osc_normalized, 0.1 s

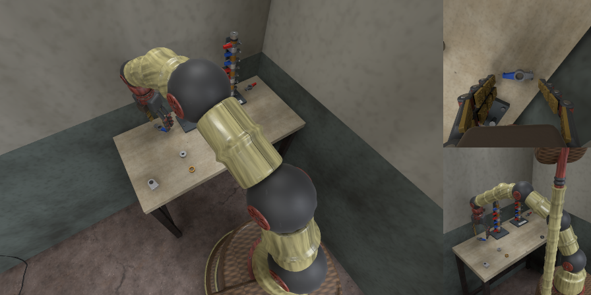R 673 291 768, 7 -6 -100, 64 77 0, 85. Base. Camera 44 178 1502, 51 -13 -85, -25 -97 0

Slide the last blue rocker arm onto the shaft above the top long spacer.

[-0.001, 0.003, -0.045, 0.000, 0.000, 0.000, -0.29, 0.000, 0.000, 0.000]
